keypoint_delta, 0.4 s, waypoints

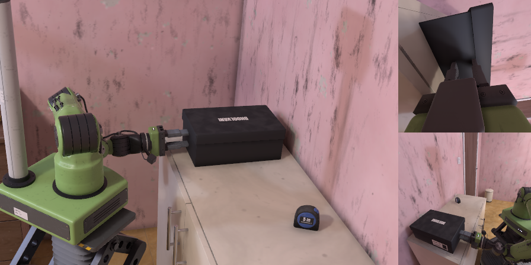R 2 957 1723, 97 -4 25, -4 -100 0, 34. Camera 1799, 3 48 88, 100 -5 0

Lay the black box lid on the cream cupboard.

R492448499492548498509512501
